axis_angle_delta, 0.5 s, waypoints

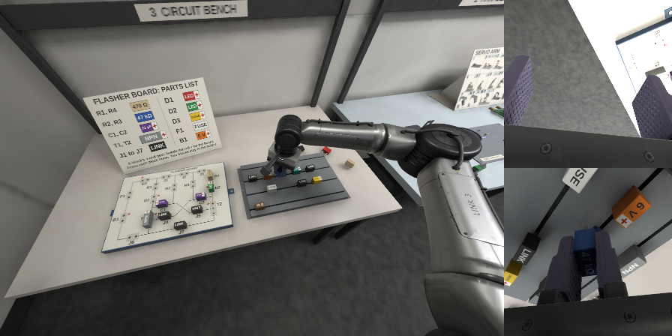R 520 -283 71, 0 -1 -100, 81 58 -1, 17. L 526 452 265, 0 0 -100, 64 -77 0, 94. Base. Head -25 52. Camera 228 -32 554, 56 -26 -79, -42 -91 0

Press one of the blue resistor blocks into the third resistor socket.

right position: 7.2 17.9 0.0; rotation: 0.01 0.00 1.00 27.5; gripper: 0.0
left position: 0.0 0.0 0.0
base: 0.0 0.0 0.0
